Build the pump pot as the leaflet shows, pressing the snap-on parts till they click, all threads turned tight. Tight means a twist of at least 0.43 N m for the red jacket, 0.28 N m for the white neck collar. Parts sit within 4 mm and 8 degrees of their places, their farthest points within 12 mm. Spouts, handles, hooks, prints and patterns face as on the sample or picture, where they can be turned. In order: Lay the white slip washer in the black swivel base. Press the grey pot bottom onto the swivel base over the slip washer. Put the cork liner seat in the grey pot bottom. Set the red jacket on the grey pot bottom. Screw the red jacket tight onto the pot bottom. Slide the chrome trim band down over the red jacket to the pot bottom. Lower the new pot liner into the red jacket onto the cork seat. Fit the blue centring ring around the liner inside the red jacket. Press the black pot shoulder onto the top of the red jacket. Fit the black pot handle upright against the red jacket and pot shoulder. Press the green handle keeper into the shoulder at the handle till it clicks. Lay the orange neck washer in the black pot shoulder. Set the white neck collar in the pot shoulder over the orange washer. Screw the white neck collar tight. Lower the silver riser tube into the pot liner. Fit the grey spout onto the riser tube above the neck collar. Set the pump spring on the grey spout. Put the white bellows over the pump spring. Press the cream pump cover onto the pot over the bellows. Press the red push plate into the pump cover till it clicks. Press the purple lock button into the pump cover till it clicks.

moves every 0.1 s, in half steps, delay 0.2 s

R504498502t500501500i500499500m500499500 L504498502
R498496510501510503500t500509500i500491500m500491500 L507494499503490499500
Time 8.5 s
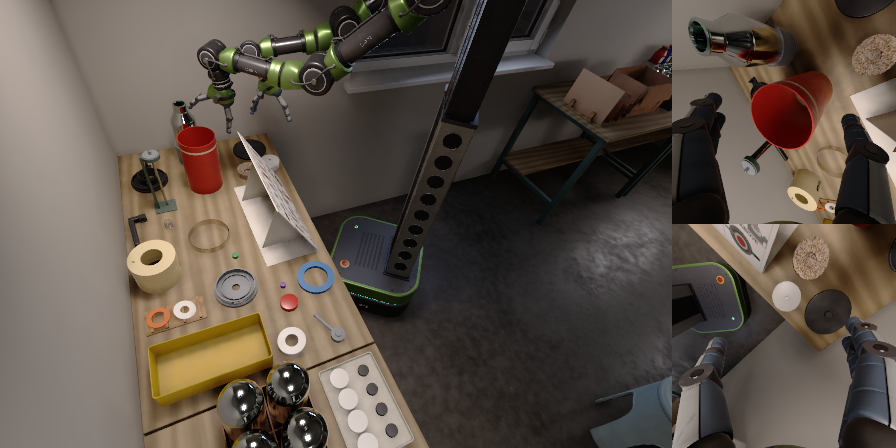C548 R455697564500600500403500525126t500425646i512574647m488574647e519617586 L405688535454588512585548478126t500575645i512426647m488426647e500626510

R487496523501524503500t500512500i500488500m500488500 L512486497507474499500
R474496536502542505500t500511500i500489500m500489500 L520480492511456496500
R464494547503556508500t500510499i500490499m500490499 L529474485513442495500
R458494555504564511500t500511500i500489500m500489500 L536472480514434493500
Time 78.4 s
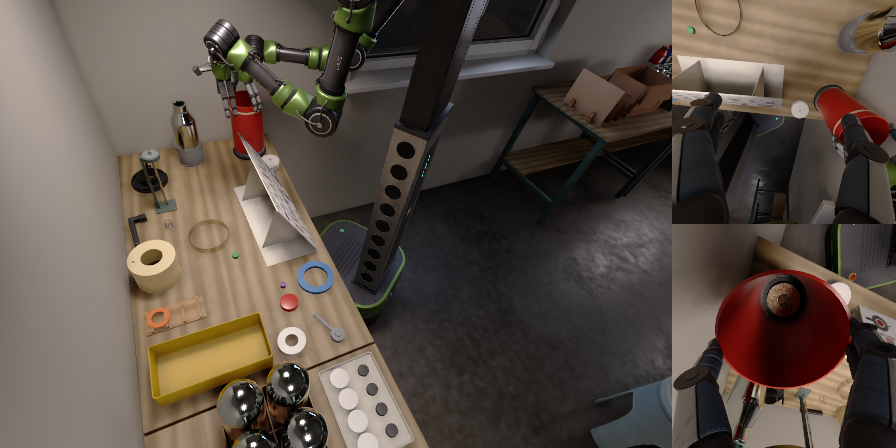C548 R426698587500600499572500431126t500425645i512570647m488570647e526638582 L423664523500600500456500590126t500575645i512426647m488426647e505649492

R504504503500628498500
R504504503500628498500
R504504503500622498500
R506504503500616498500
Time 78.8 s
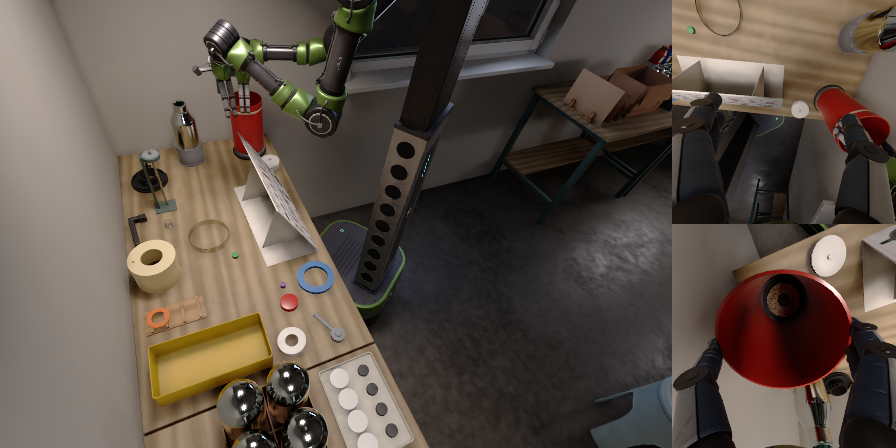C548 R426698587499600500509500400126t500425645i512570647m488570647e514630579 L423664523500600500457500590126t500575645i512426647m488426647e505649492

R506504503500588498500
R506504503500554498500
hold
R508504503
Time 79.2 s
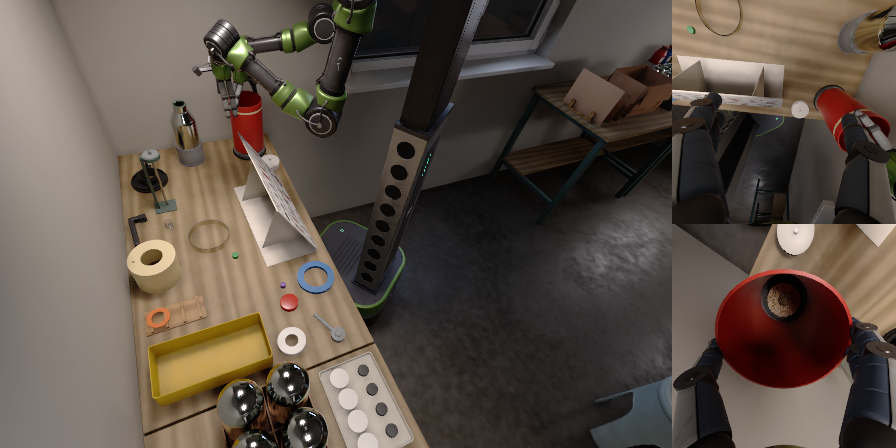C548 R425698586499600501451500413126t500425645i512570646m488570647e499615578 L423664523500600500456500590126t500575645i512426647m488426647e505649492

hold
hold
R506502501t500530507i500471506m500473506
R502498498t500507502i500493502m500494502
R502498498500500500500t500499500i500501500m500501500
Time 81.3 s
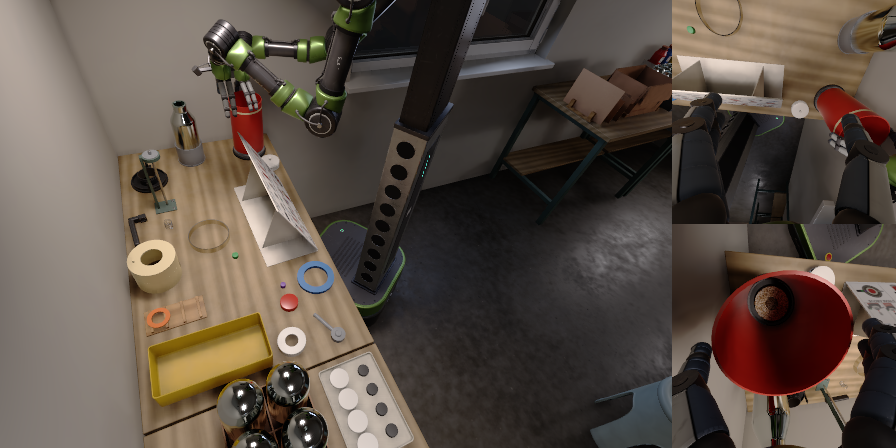C548 R425700587512598487562482423126t500412637i512587639m488587639e515631583 L423664523500600500456500590126t500575645i512426647m488426647e505649492

R500498498500400502500
hold
R500498500500478502500
R502498502
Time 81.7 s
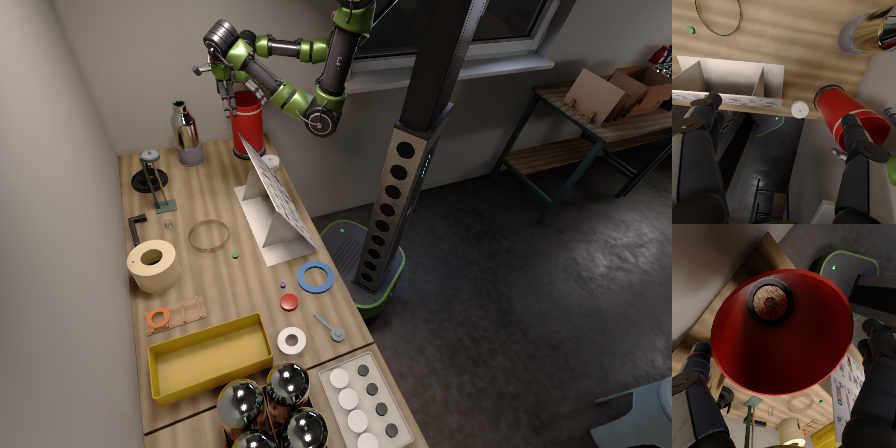C548 R425700587518598496595482476126t500412637i512587639m488587639e518633585 L423664523500600500456500590126t500575645i512426647m488426647e505649492

hold
hold
Rt500506504i500494504m500494504
hold
hold
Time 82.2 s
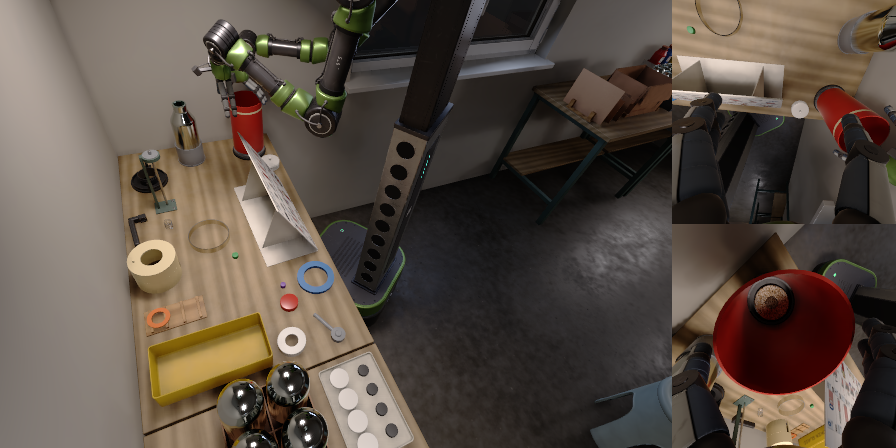C548 R424700587517598497597482485126t500412637i512587639m488587639e518633586 L423664523500600500456500590126t500575645i512426647m488426647e505649492

Rt500505503i500494503m500495503
Rt500505503i500494503m500495503
Rt500505503i500495503m500495503
Rt500505503i500499501m500495503
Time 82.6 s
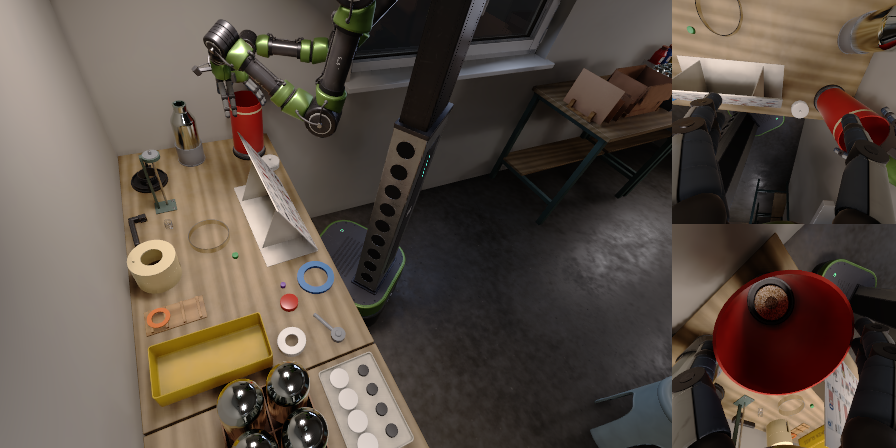C548 R425700587517598497597482485126t500418641i512581643m488581643e518633586 L423664523500600500456500590126t500575645i512426647m488426647e505649492

Rt500501500m500499500
Rt500504501i500496501m500496501
Rt500508503i500493503m500493503
R504500501500520500500t500510504i500491503m500491503
R506502503500566500500
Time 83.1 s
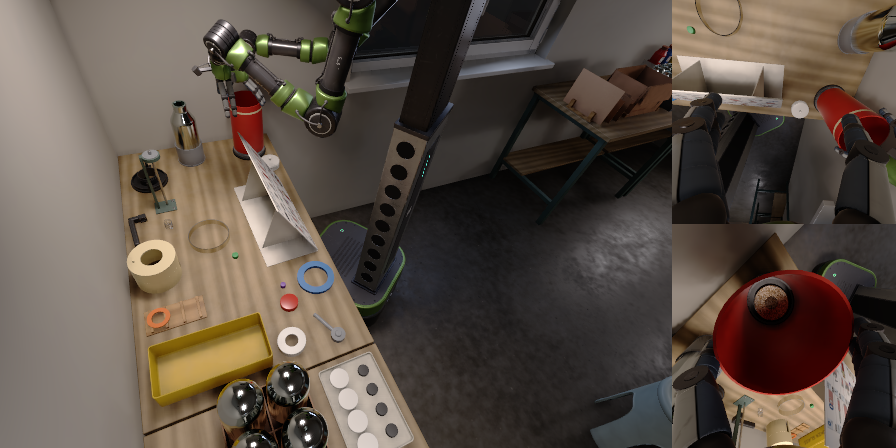C548 R425700587518598497597482485126t500422644i512578644m488578644e518633586 L423664523500600500456500590126t500575645i512426647m488426647e505649492

R508504503500608500500t500511505i500488505m500488505
R507504505502636500500
R507504505502648500500i500489504
R509504504502652500500
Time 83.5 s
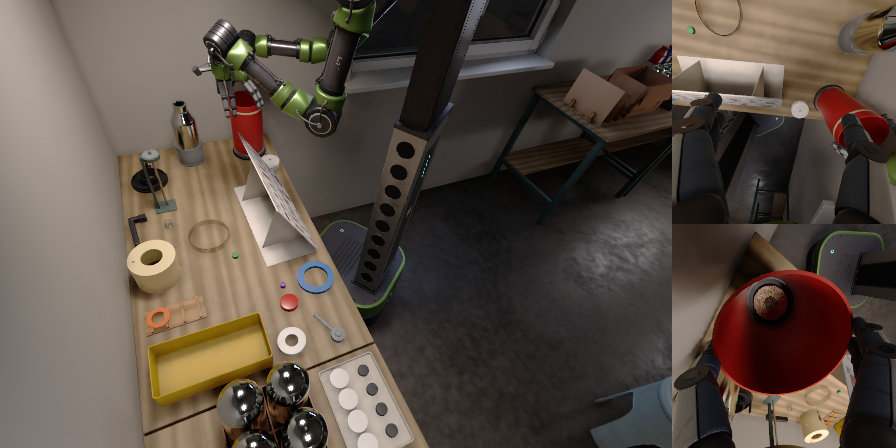C548 R425700587516598491585482450126t500424644i512577645m488577645e518633585 L423664523500600500456500590126t500575645i512426647m488426647e505649492

R509504504502652500500
R510504502502652500500
R510504500502652498500
R511504498500652498500
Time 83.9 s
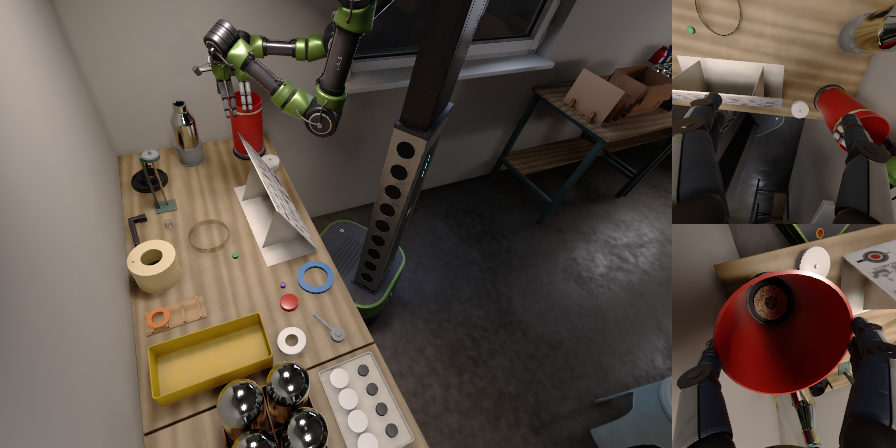C548 R425700587503598482519482403126t500423645i512577645m488577645e513629583 L423664523500600500457500590126t500575645i512426647m488426647e505649492

R509504497500652498500
R509504497500652498500
R507504497498650498500
R507504497498650498500
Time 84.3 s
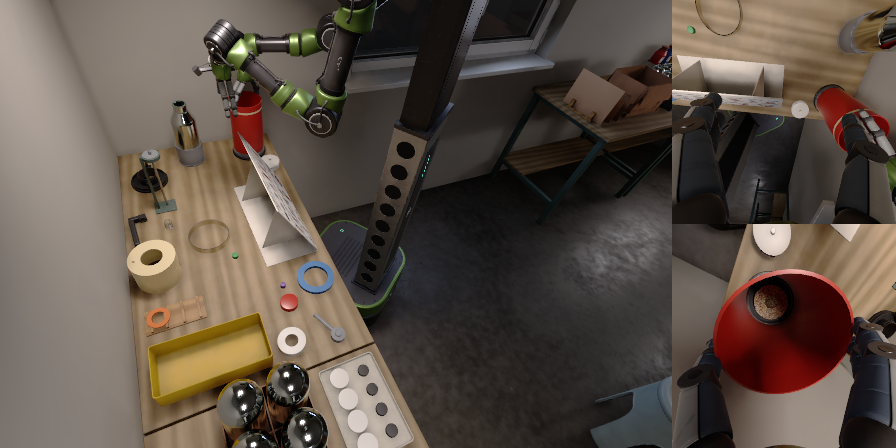C548 R426700587488598486439482423126t500423645i512577645m488577645e507624583 L423664523500600500456500590126t500575645i512426647m488426647e505649492

R507504497498652498500
R507504497498652498500
R507504497496652499500
R507504497496652499500t500510504i500488505
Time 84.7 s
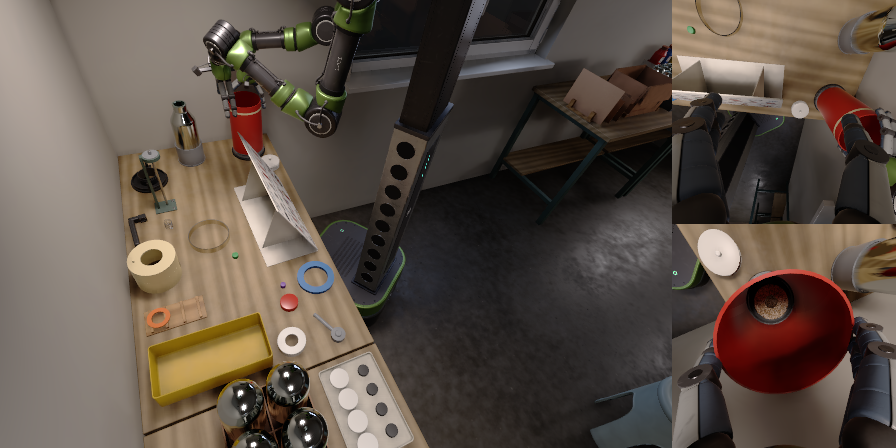C548 R426700586482598500402482494126t500424645i512577645m488577645e502619585 L423664523500600500456500590126t500575645i512426647m488426647e505649492

R504504499496652499500
R503506496498652502500
R503506496498652502500
R503506496498652502500
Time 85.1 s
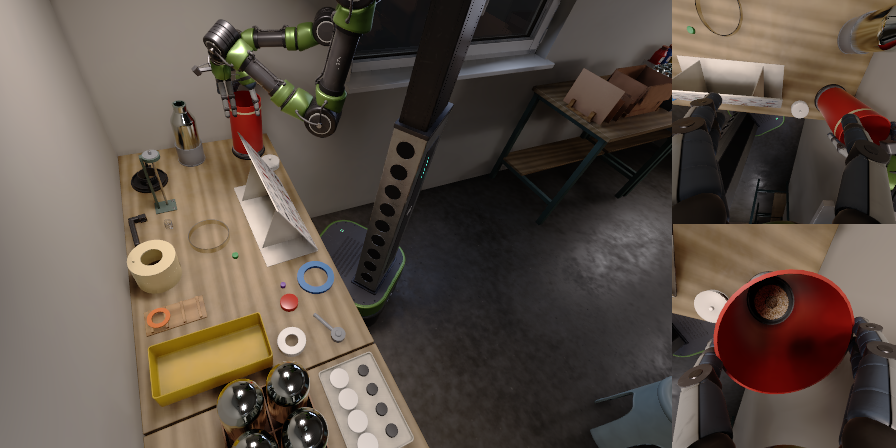C548 R425700586486598512424482563126t500424645i512578645m488577645e504620588 L423664523500600500456500590126t500575645i512426647m488426647e505649492

R502506498498652502500
R500506498498652502500
R500506498498652502500
R500506500500652502500
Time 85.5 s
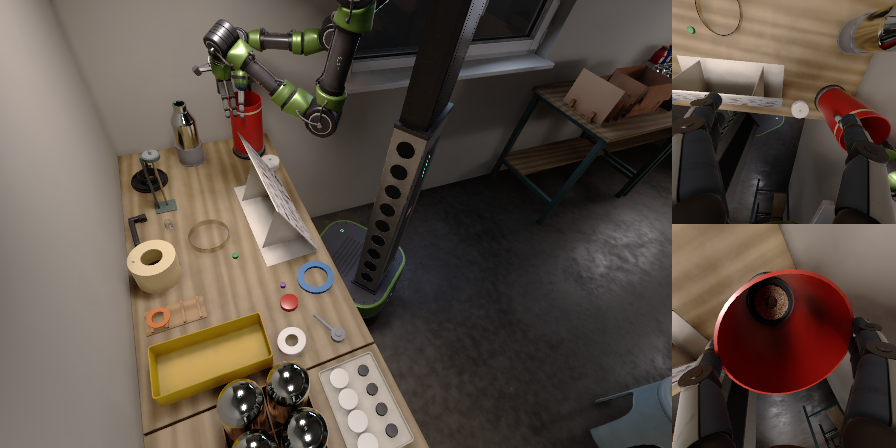C548 R425700586502598519508481598126t500424645i512578645m488577645e510626589 L423664523500600500457500590126t500575645i512426647m488426647e505649492

R502506500500652502500
R502506500500652502500
R500506500499630504500
R498506500501586504500
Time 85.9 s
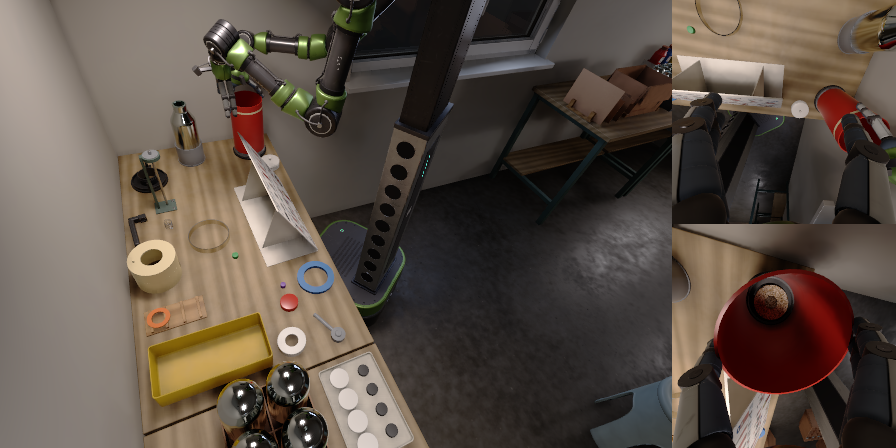C548 R425701587514598512573481566126t500424645i512578645m488577645e516631588 L423664523500600500457500590126t500575645i512426647m488426647e505649492

Rt500509503i500486505
hold
Ri500485505m500486505
hold
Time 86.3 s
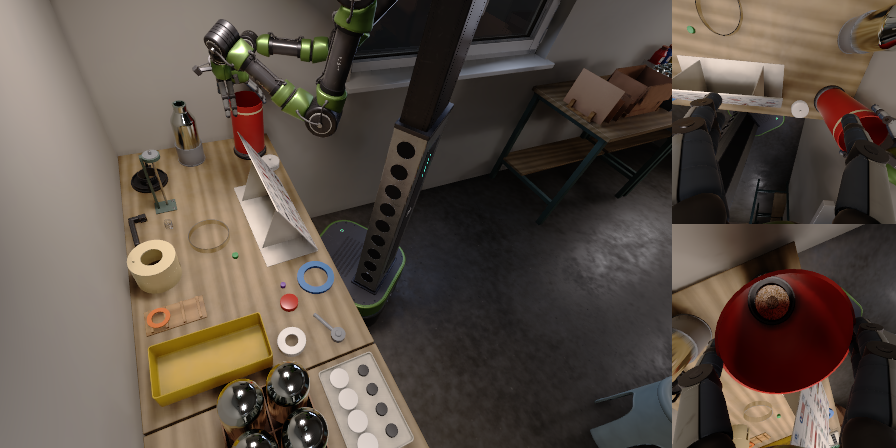C548 R425701587518598503597482515126t500425645i512579645m488578645e518633587 L423664523500600500457500590126t500575645i512426647m488426647e505649492

R503504496t500505502i500488505m500488505
R504502499t500502501i500496502m500496502
R504500503500500500500t500499500i500501500m500501500
R504500503t500498500i500502499m500502499
Rt500497499i500503498m500503498
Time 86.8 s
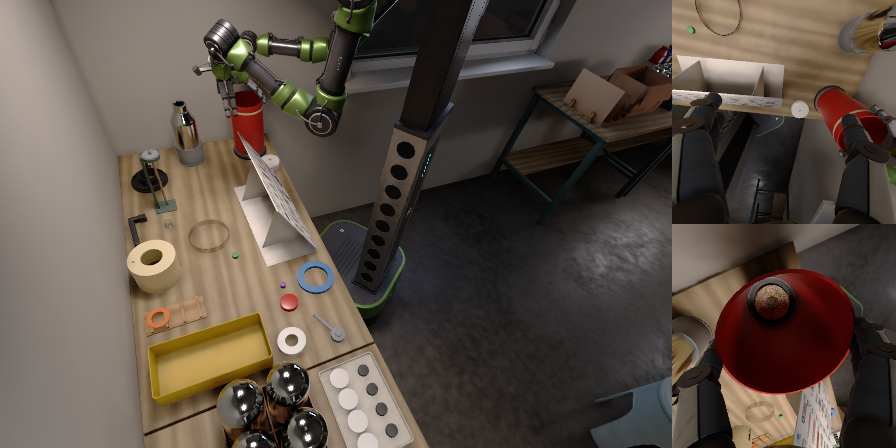C548 R425701587518598503597482514126t500426645i512579644m488579645e518633586 L423664523500600500457500590126t500575645i512426647m488426647e505649492

R504498501t500496498i500503497m500503497
Rt500488492i500509493m500509493
Rt500488492i500507495m500506495
R502498500500496502500t500492494i500504497m500504497
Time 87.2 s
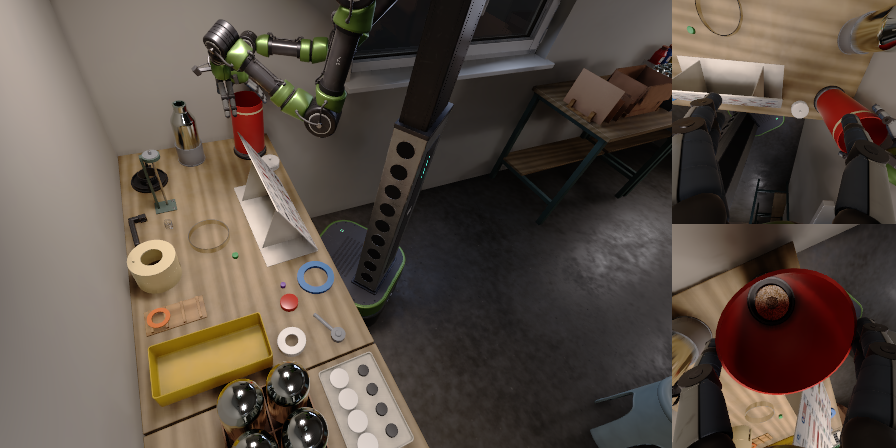C548 R425701587518598503597482514126t500422644i512582643m488582643e518633586 L423664523500600500456500590126t500575645i512426647m488426647e505649492

R501500496500460502500t500498498
R499502492500416500500
R502500490500382500500i500499500
R504500491498366502500
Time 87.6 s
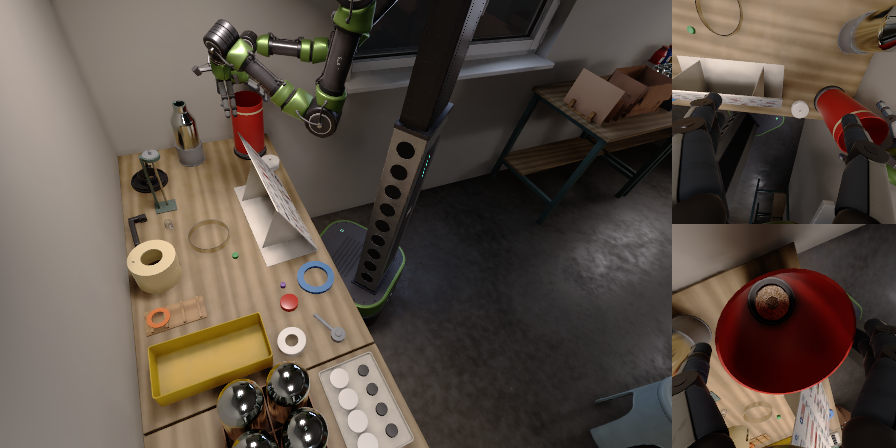C548 R425701587518598503597482515126t500412637i512588638m488588638e518633587 L423664523500600500456500590126t500575645i512426647m488426647e505649492

R505498493498362502500
R507498495498360502500
R507496497498360502500
R508498499498360500500
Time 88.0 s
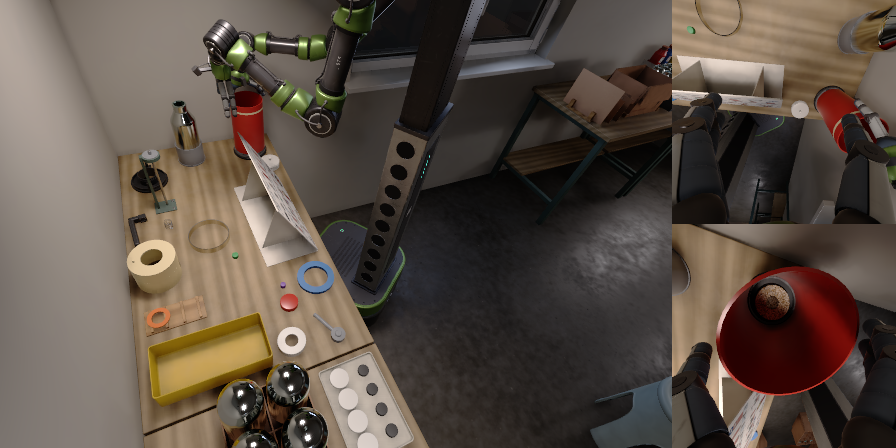C548 R425701586512598514562481577126t500412637i512587638m488588638e516631588 L423664523500600500457500590126t500575645i512426647m488426647e505649492

R508498499498360500500m500499500
R510498502498358500500
R510498502498358500500
R509498504498360498500
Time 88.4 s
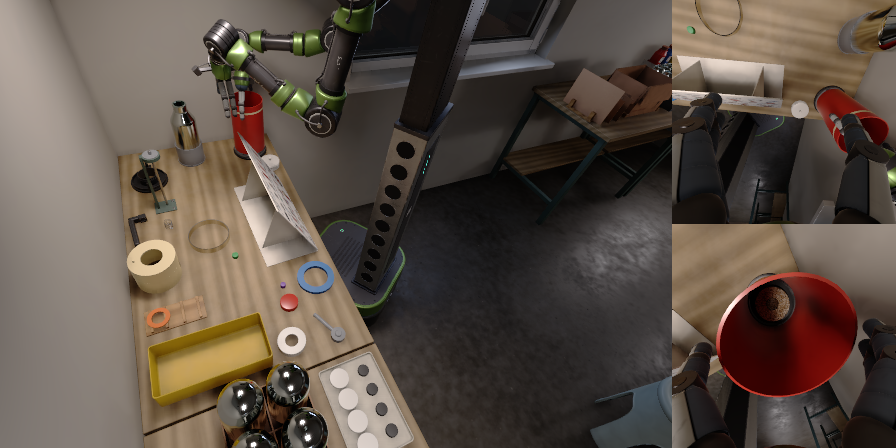C548 R426701586498598518488482598126t500412637i512587638m488587638e510627589 L423664523500600500456500590126t500575645i512426647m488426647e505649492

R509498504500360498500
R507496505500360498500
R507496505500360498500
R505496505500360498500
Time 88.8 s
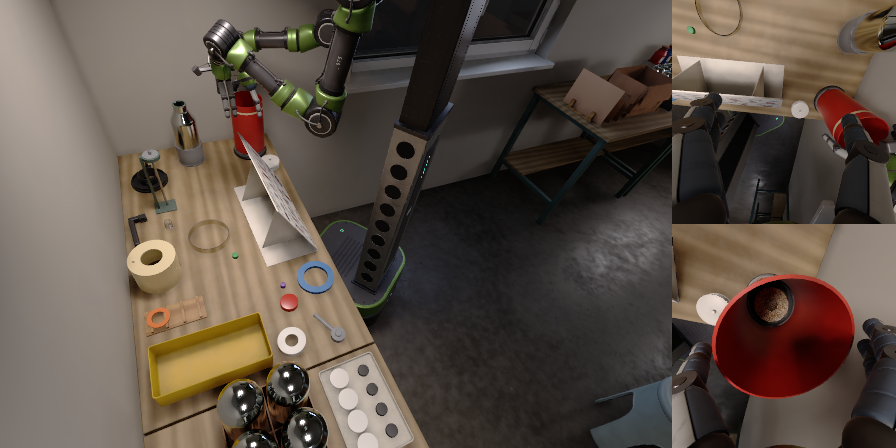C548 R426701586486598511422482559126t500412637i512587638m488586638e504621588 L423664523500600500456500590126t500575645i512426647m488426647e505649492

R505498505500360498500
R503498507500360500500
R501498506500360498500
R501498506500360498500
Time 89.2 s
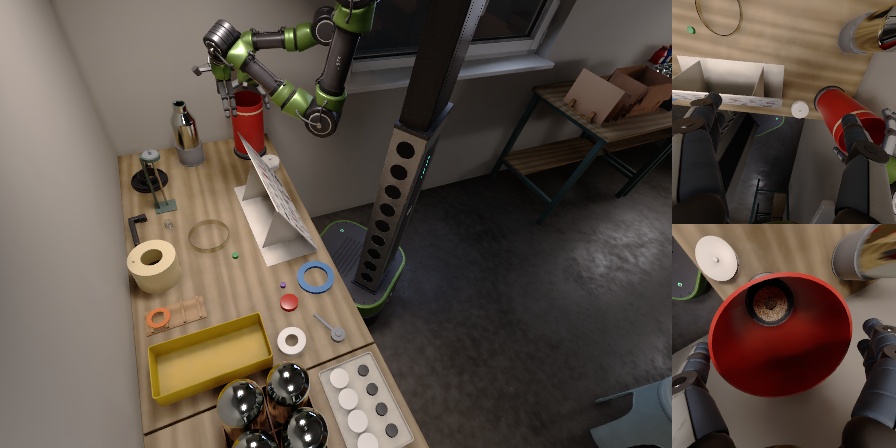C548 R426701587482598498403482486126t500412637i512587638m488586638e503619586 L423664523500600500456500590126t500575645i512426647m488426647e505649492

R499498506500358498500
R499498506500358500500
R499498504502360500500
R498498502502360500500
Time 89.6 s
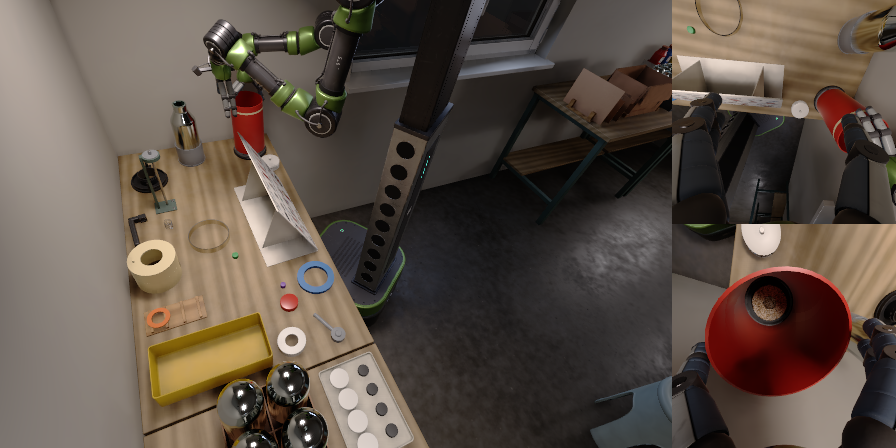C548 R426701587490598485442482420126t500412637i512587638m488586638e506622584 L423664523500600500456500590126t500575645i512426647m488426647e505649492

R498498500502360500500
R498498500502360500500
R498498500502360502500
R498500498500360502500
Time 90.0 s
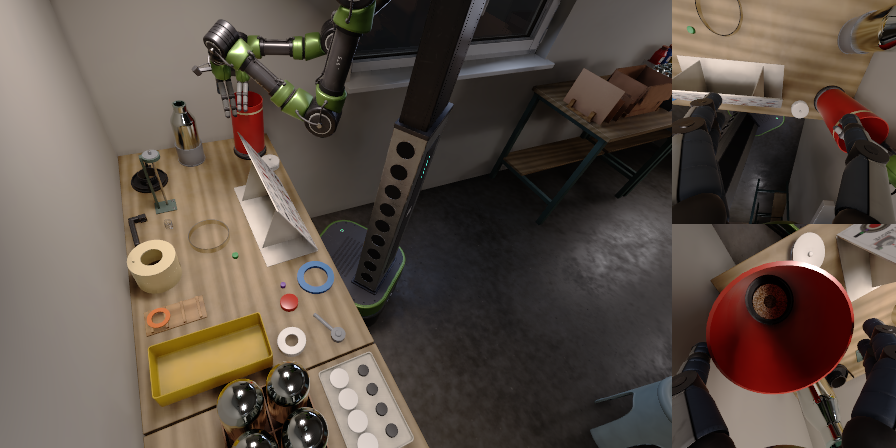C548 R425701588504598482517482403126t500412637i512587638m488586638e511628583 L423664523500600500456500590126t500575645i512426647m488426647e505649492

R498498498500360502500
R498498498500364502500
R498498500502400502500
R500498500501442504500
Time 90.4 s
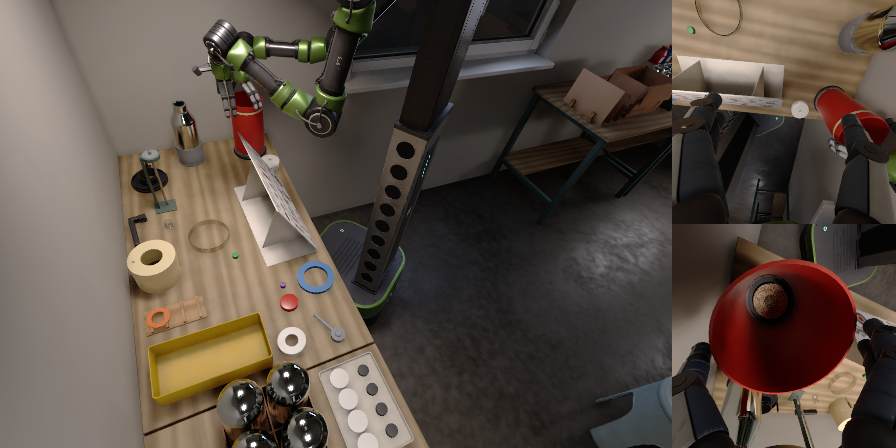C548 R425701587516598490581481445126t500412637i512587638m488586638e516632584 L423664523500600500456500590126t500575645i512426647m488426647e505649492

hold
hold
hold
hold
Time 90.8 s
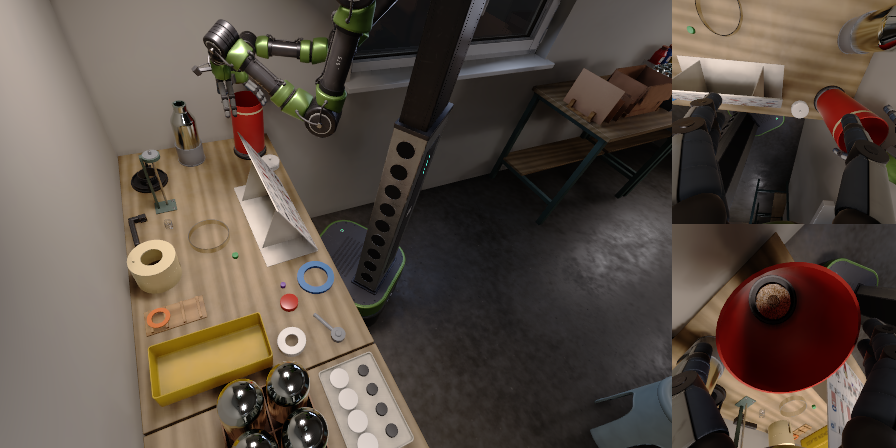C548 R424701587517599498597483485126t500412637i512587638m488586638e518633585 L423664523500600500456500590126t500575645i512426647m488426647e505649492

Rt500503503i500497503m500497503
hold
Rt500504503i500496503m500497503
Rt500507504i500494504m500494504
Rt500507504i500494504m500493504
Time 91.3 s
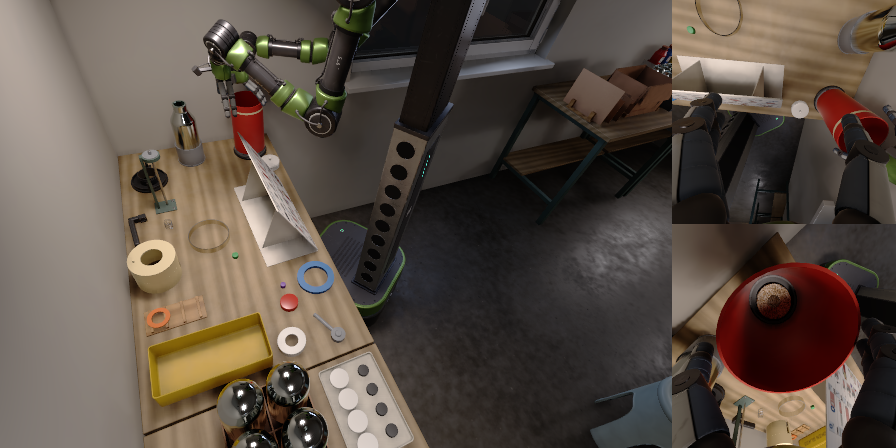C548 R424701587517599498597483485126t500413638i512586639m488586639e518633585 L423664523500600500456500590126t500575645i512426647m488426647e505649492

Ri500497502m500493504
R502500500t500505503i500499500m500498501
Rt500505502i500500499m500499500
R500500500500500500500t500505502
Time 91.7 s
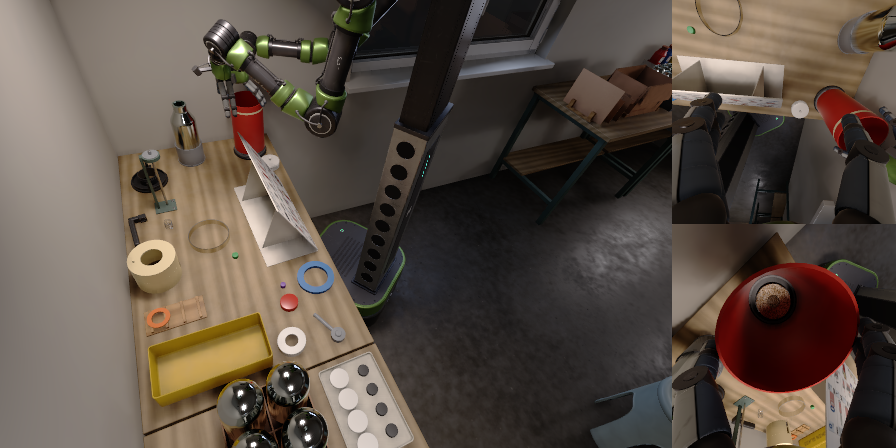C548 R424701587517599498597483485126t500421643i512582643m488581643e518633585 L423664523500600500457500590126t500575645i512426647m488426647e505649492

Rt500505501
R502498500t500506500
Ri500501500m500499501
Rt500505500
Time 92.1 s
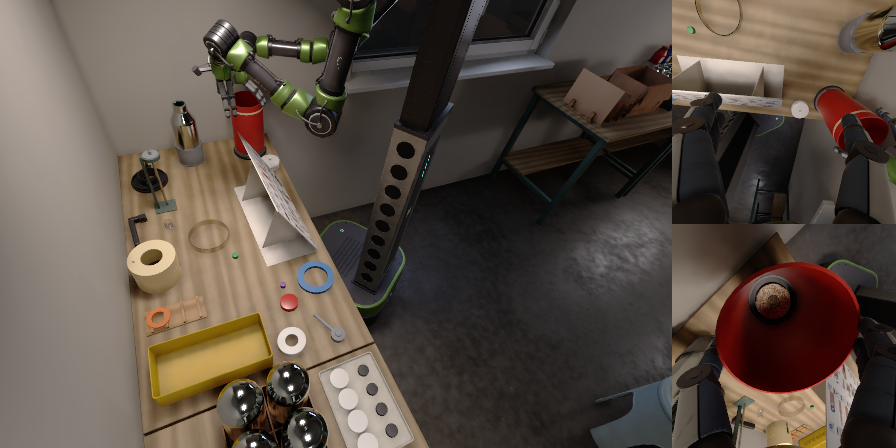C548 R424701587517599498597483485126t500426645i512583641m488582642e518633585 L423664523500600500456500590126t500575645i512426647m488426647e505649492

Rt500502501i500497501m500496502
Rt500505502i500494502m500492503
Rt500508503i500491503m500489504
R504500503500522500500t500509503i500493503
R503502507500566500500t500510502m500490504
R504502511500610500500i500494503
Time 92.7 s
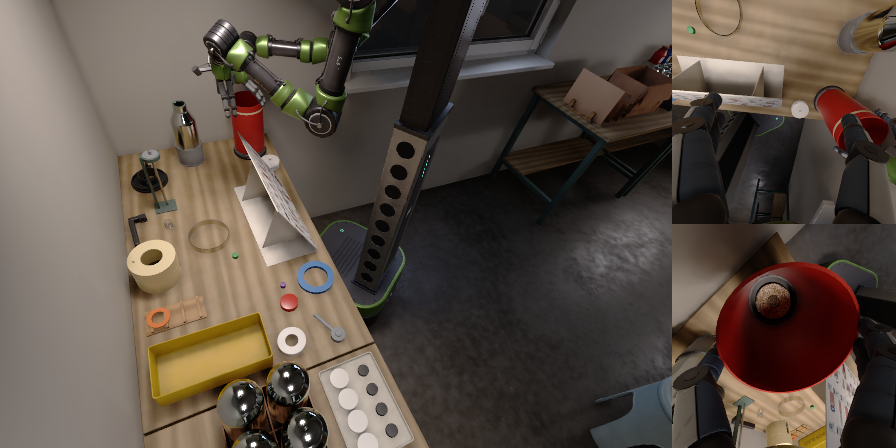C548 R424701587517599498597483485126t500431646i512581642m488581643e518633585 L423664523500600500456500590126t500575645i512426647m488426647e505649492

R506502511500636500500
R508502512500648500500t500510503
R510502512500650500500
R512502510502652500500
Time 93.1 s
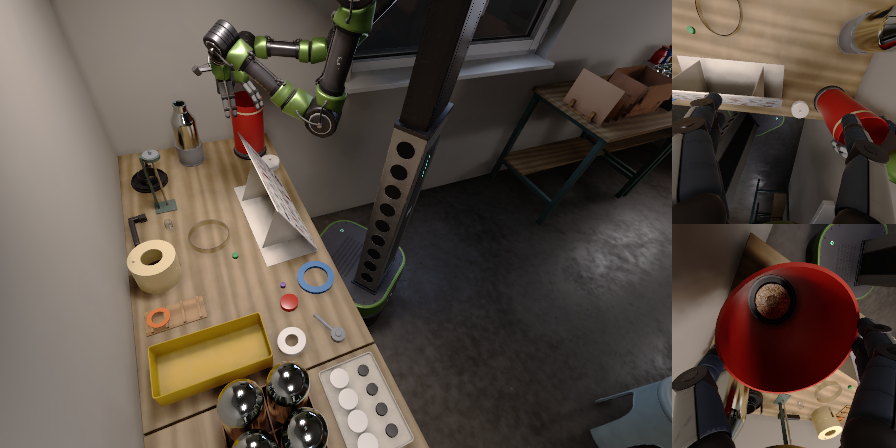C548 R424701588515598491585482450126t500432646i512581642m488580643e516632585 L423664523500600500456500590126t500575645i512426647m488426647e505649492

R515502507502652498500
R515502505500652498500
R518502503500652498500
R518502499500652498500
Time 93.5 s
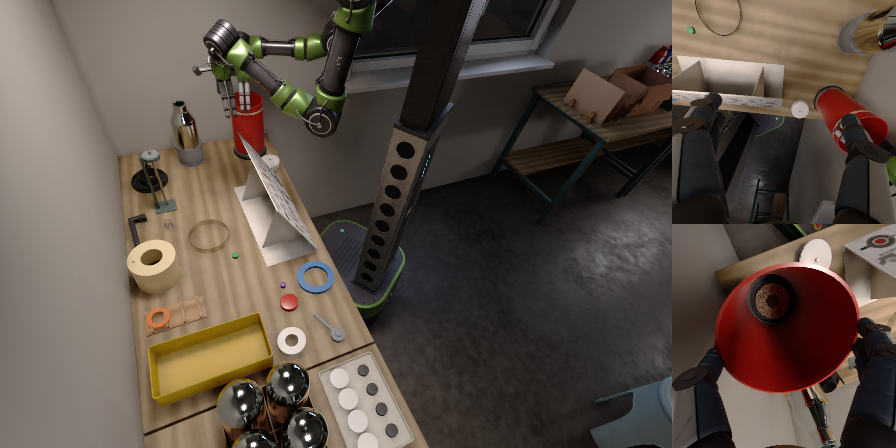C548 R425701589501598483508482402126t500431646i512581642m488580643e511628584 L423664523500600500457500590126t500575645i512426647m488426647e505649492

R517502497500650498500
R515502495498650498500
R514502490498650498500
R512502490498652500500
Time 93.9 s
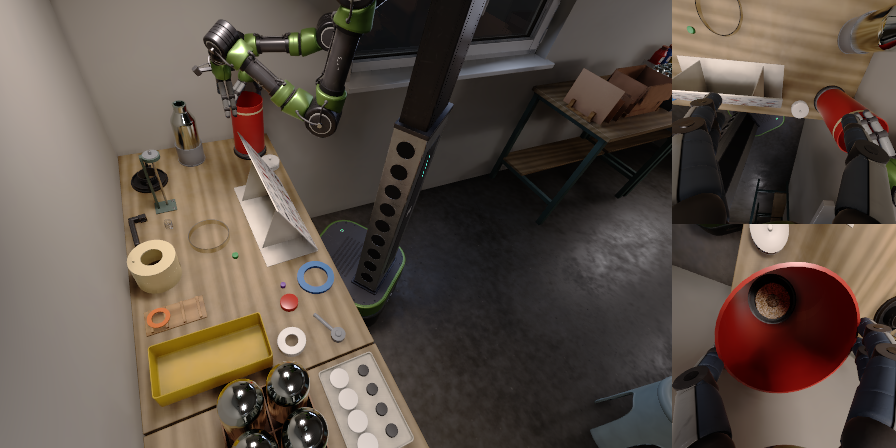C548 R427701589487598488431483430126t500431646i512581642m488580643e506623585 L423664523500600500457500590126t500575645i512426647m488426647e505649492

R510502488498652500500
R506502487498652500500
R504502487496652499500
R501502486496652499500
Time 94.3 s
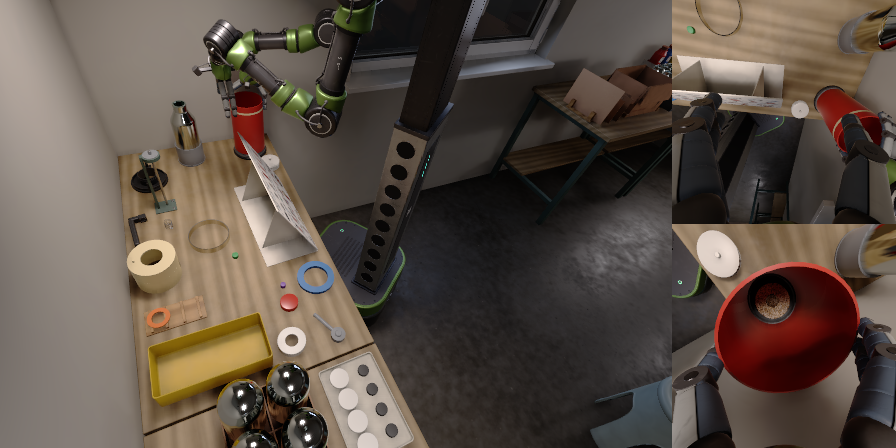C548 R428701588482598502402482505126t500431646i512581642m488580643e504621587 L423664523500600500456500590126t500575645i512426647m488426647e505649492

R498502487498652502500
R496502489498652502500
R494502491498652502500
R491502494497652504500
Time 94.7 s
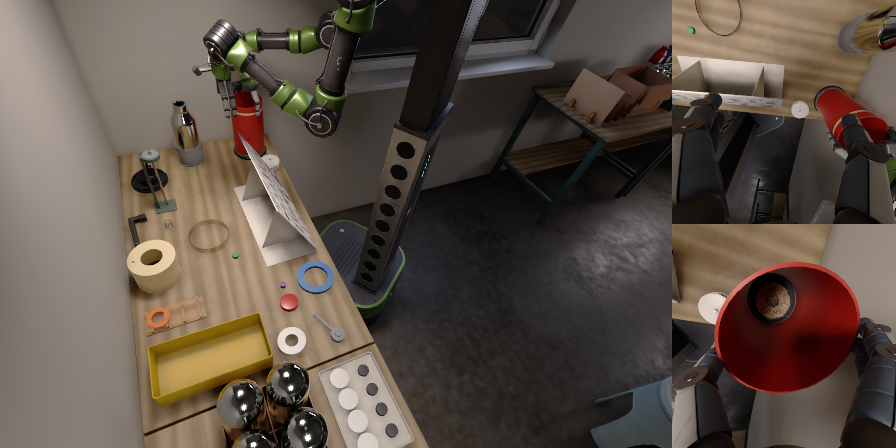C548 R428702586490598515439482578126t500431646i512581642m488580643e507624588 L423664523500600500456500590126t500575645i512426647m488426647e505649492

R491502496499652504500
R490502498499652504500
R489502502500652502500i500495503m500492504
R491502504500652502500
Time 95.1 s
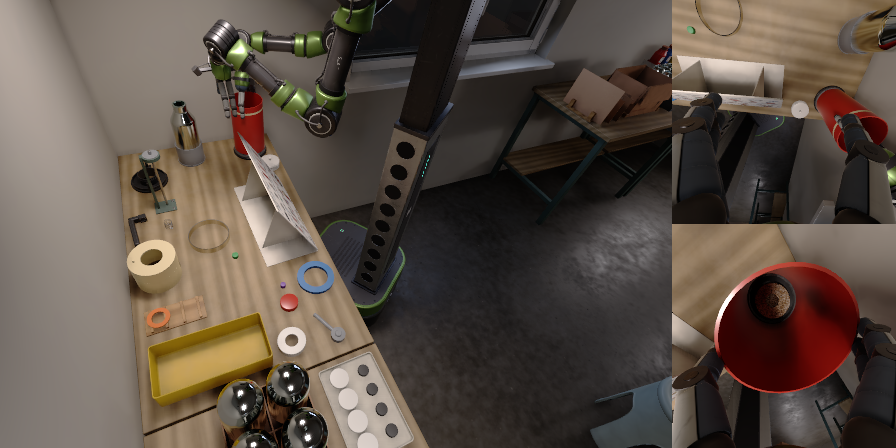C548 R427702585504598518519482597126t500431646i512581642m488580643e513629588 L423664523500600500456500590126t500575645i512426647m488426647e505649492

R493502507502652502500
R495502507502630502500
R497502504501584504500
hold
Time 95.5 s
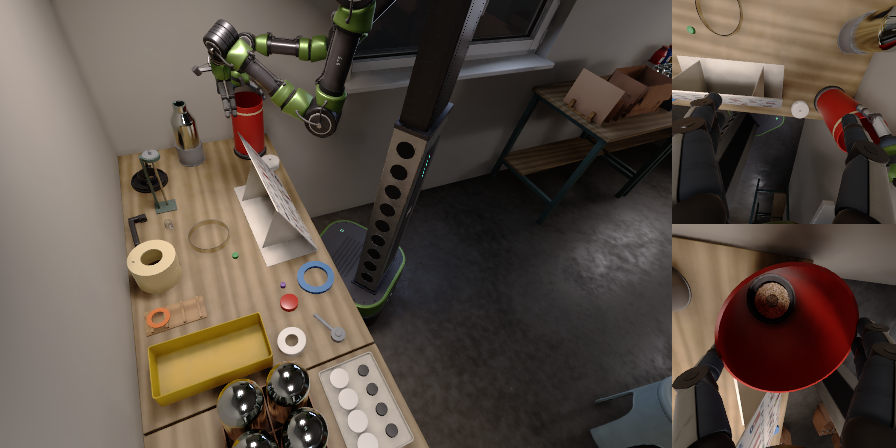C548 R425702586517598509585481549126t500431646i512581643m488580643e517632587 L423664523500600500456500590126t500575645i512426647m488426647e505649492

R500502500500514502500
hold
hold
R504500501t500508502i500495502m500493503
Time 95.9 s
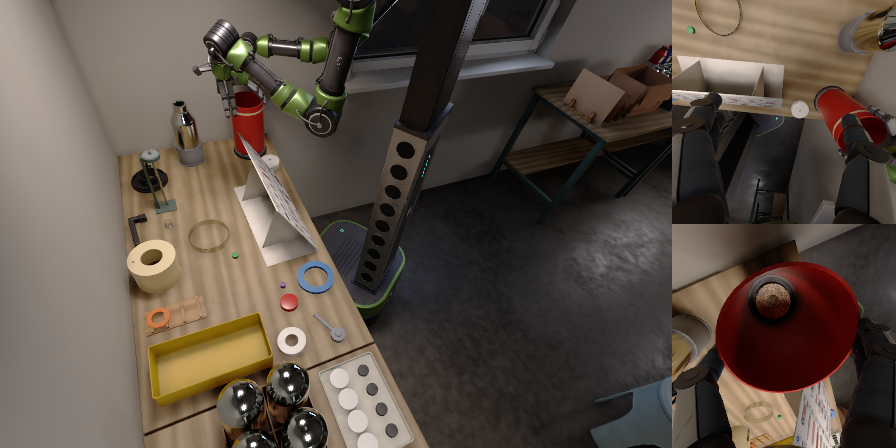C548 R425702586517598503597482515126t500432646i512582642m488581643e518633586 L423664523500600500457500590126t500575645i512426647m488426647e505649492

R504500501500500500500t500503501i500498501m500497501
Rt500499500i500501500m500501500
R504498501t500498500i500502499m500502499
Rt500497500i500503498m500503498
Rt500496501i500504497m500504497
Rt500482491i500510492m500510492
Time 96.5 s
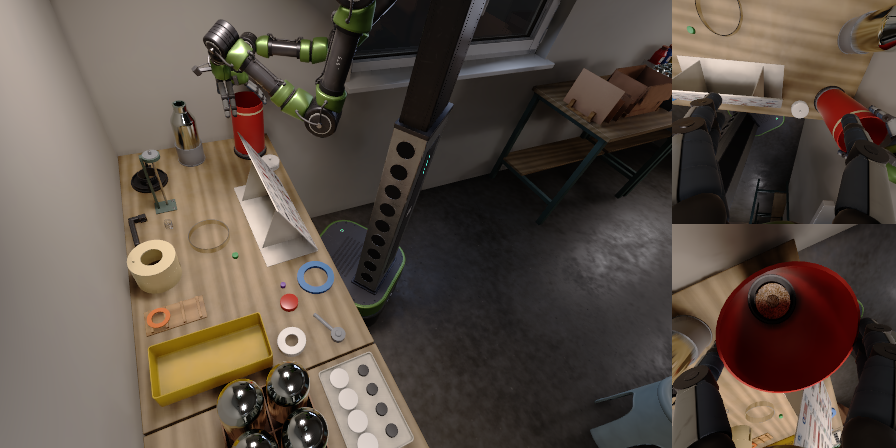C548 R425702586518598502597482514126t500430646i512584642m488583642e518633586 L423664523500600500456500590126t500575645i512426647m488426647e505649492

R502498500500492500500t500480489i500507494m500506495
R506498501500452500500t500483489i500502498m500502498
R508498501500406500500t500495496i500497502m500497501
R510498500500372502500t500501500i500496503m500497502
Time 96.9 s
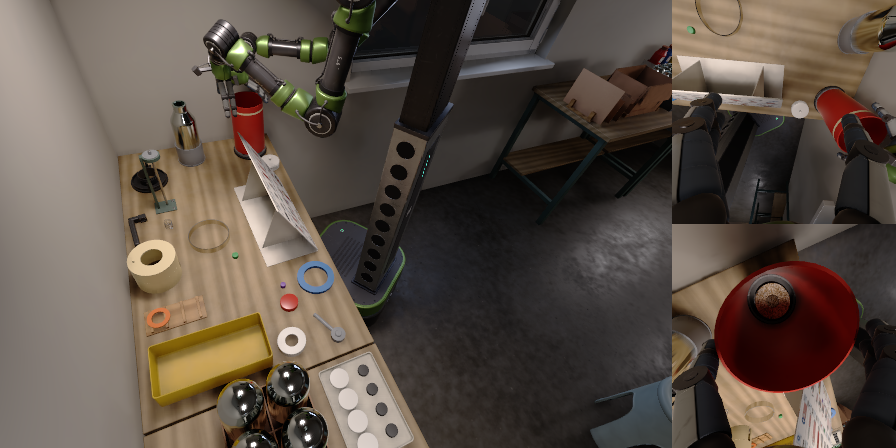C548 R425702586518598502597482514126t500420643i512589637m488588638e518633586 L423664523500600500456500590126t500575645i512426647m488426647e505649492

R507498495498356502500t500503502
R507498495498352502500
R507498495498350502500
R509498497498350502500
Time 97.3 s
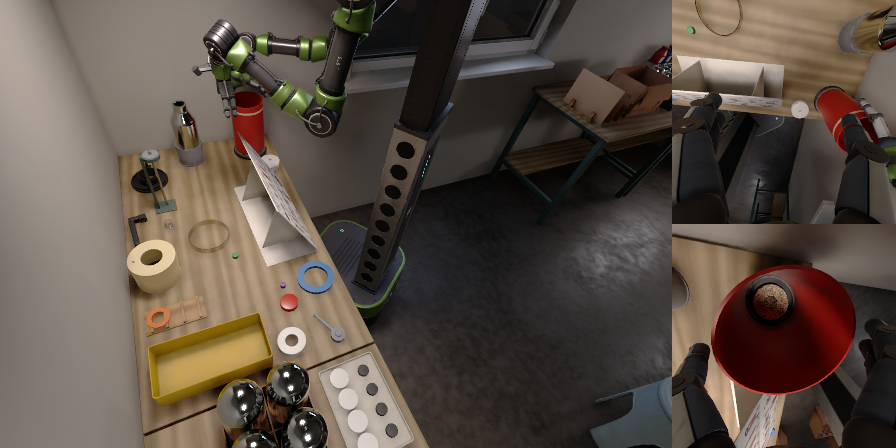C548 R426702587514598513571481567126t500411636i512588638m488587638e517632588 L423664523500600500456500590126t500575645i512426647m488426647e505649492

R509498497498348500500
R508498499498348500500
R510498502498350500500
R509498504498350500500
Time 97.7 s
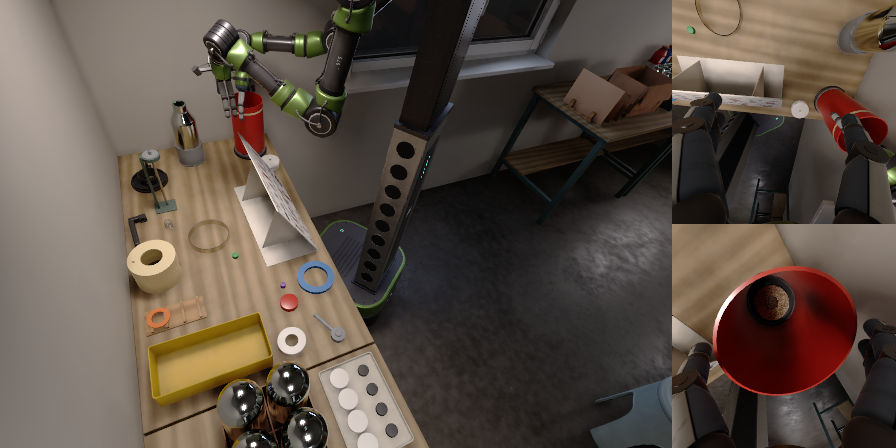C548 R427702586499598519496481598126t500412637i512587638m488587638e512628589 L423664523500600500456500590126t500575645i512426647m488426647e505649492

R509496504498350498500
R509496506498350498500
R507496505498350498500
R507498507500350498500
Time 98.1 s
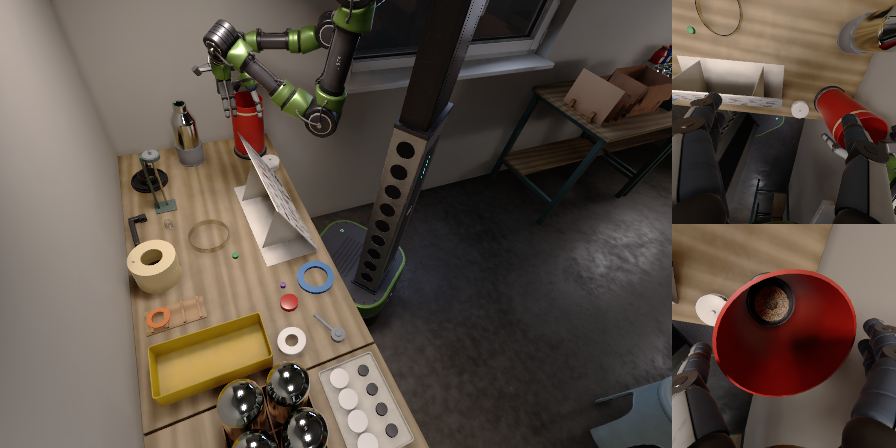C548 R427702587486598511423482561126t500412637i512587638m488587638e506622588 L423664523500600500456500590126t500575645i512426647m488426647e505649492

R505498507500350498500
R503498507500350498500
R501498506500350500500
R501498506500348500500
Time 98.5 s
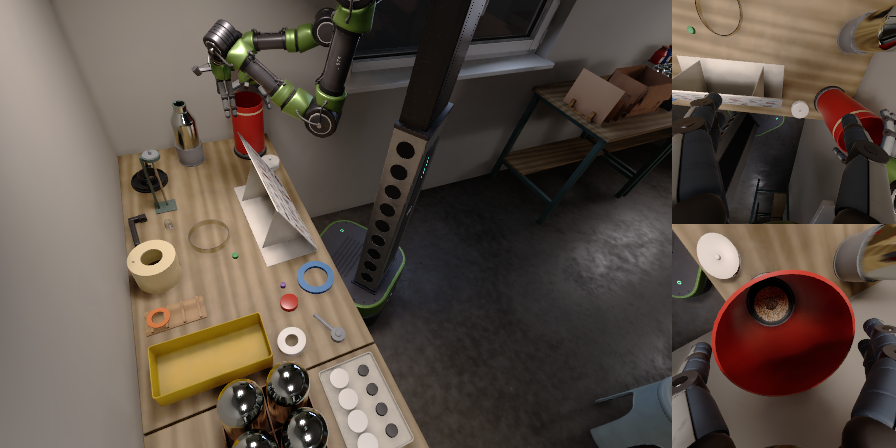C548 R427702588482598497403482483126t500412637i512587638m488587638e504620586 L423664523500600500456500590126t500575645i512426647m488426647e505649492

R499498506502348500500
R499498504502348500500
R497498504502350500500
R498498502502350500500
